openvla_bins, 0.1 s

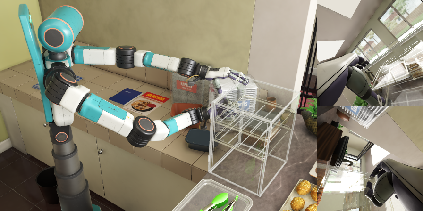R 358 32 1517, 80 28 -54, 51 -79 35, 0, tips 18 37 104, 19 58 105, 7 33 70, -8 29 64, -17 32 56. L 316 -65 1422, 66 72 20, -69 48 54, 93, tips 15 9 122, 21 -106 118, 4 -108 122, -13 -108 119, -29 -102 98. Camera 983, -3 -87 -50

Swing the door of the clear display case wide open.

125 127 130 128 124 126 0 128 128 128 128 128 128 128 128 128 128 128 128 128 128 128 128 128 128 128 128 128 235 128 128 128 128 128 128 128 128 128 128 128 128 128 128 128
